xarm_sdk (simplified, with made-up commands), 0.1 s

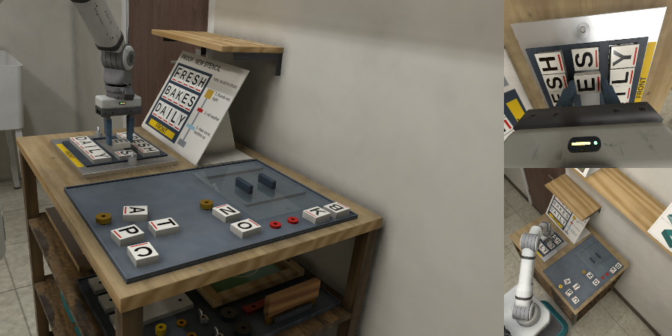R 539 371 56, 0 0 -100, -100 3 0, 47. Base. Camera 72 -747 434, 61 71 -35, 78 -62 9
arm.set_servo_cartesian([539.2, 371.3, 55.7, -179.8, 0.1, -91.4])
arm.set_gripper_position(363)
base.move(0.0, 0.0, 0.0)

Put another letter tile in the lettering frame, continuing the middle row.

arm.set_servo_cartesian([539.3, 371.3, 50.5, -179.8, 0.1, -91.4])
arm.set_gripper_position(301)
